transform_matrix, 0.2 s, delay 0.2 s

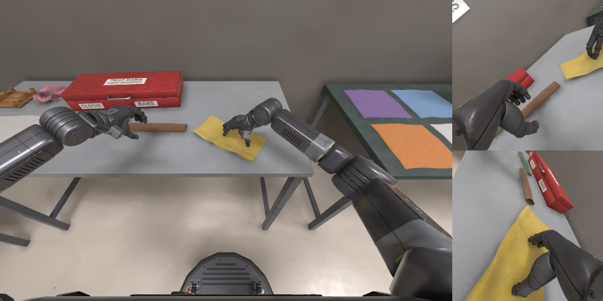R 582 -43 873, 9 -4 -99, 57 82 2, 96, tips 14 -10 123, 21 106 124, 4 107 125, -13 106 122, -28 104 102. L 532 313 982, 33 -9 -94, -91 24 -34, 50, tips 15 -14 124, 21 -79 125, 4 -79 125, -12 -80 122, -28 -82 109. Base. Head 0 49. Camera 84 2 1396, 64 0 -77, 0 -100 0
right matrix: -0.818 0.567 0.093 0.582 0.566 0.823 -0.038 -0.043 -0.098 0.021 -0.995 0.873; gripper: 0.096; thumb: 0.014 -0.010 0.123; index: 0.021 0.106 0.124; middle: 0.004 0.107 0.125; ring: -0.013 0.106 0.122; little: -0.028 0.104 0.102
left matrix: -0.255 -0.910 0.327 0.532 -0.967 0.238 -0.091 0.313 0.005 -0.339 -0.941 0.982; gripper: 0.050; thumb: 0.015 -0.014 0.124; index: 0.021 -0.079 0.125; middle: 0.004 -0.079 0.125; ring: -0.012 -0.080 0.122; little: -0.028 -0.082 0.109
base: 0.000 0.000 0.000
head: 0.000 0.849

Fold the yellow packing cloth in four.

right matrix: -0.635 0.770 0.057 0.557 0.769 0.638 -0.039 -0.027 -0.067 0.019 -0.998 0.869; thumb: 0.019 -0.008 0.123; index: 0.021 0.105 0.124; little: -0.028 0.105 0.102
left matrix: -0.255 -0.910 0.327 0.532 -0.967 0.238 -0.091 0.313 0.005 -0.339 -0.941 0.981; thumb: 0.015 -0.015 0.124
